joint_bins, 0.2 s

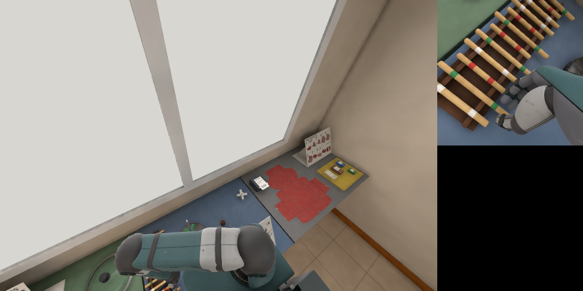R joints -61 91 100 -19 61, 187 311 60, -55 9 -83, 83 7 -55, 19, tips 15 30 124, 24 64 126, 6 63 125. Torso joints 967. Base. Camera 14 133 1166, 65 -35 -67, -48 -88 0

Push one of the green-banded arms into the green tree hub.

130 129 127 130 126 50 128 128 128 128 128 128 128 128 128 128 128 128 128
